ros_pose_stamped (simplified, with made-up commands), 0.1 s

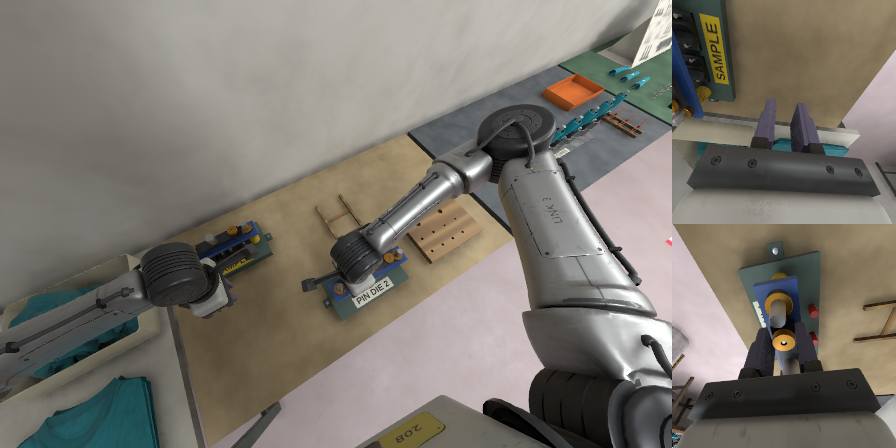R 327 -116 142, 0 0 -100, 99 11 0, 28. L 400 161 196, 0 0 -100, -99 -11 0, 21. Base. Head -24 62. Camera 218 -26 706, 42 -19 -89, -41 -91 0
right_pose: {position: {x: 0.3271, y: -0.1159, z: 0.1422}, orientation: {x: 0.667, y: 0.745, z: -0.001, w: 0.001}}
right_gripper: {position: 0.0283}
left_pose: {position: {x: 0.4004, y: 0.1605, z: 0.1957}, orientation: {x: 0.746, y: -0.666, z: -0.001, w: 0.000}}
left_gripper: {position: 0.0215}
base: {forward: 0.0000, left: 0.0000, turn_left: 0.000}
head: {pan: -0.421, tilt: 1.090}

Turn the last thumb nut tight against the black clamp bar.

right_pose: {position: {x: 0.3281, y: -0.1163, z: 0.1422}, orientation: {x: 0.653, y: 0.757, z: -0.001, w: 0.001}}
right_gripper: {position: 0.0333}
left_pose: {position: {x: 0.4006, y: 0.1607, z: 0.1958}, orientation: {x: 0.746, y: -0.666, z: -0.001, w: 0.000}}
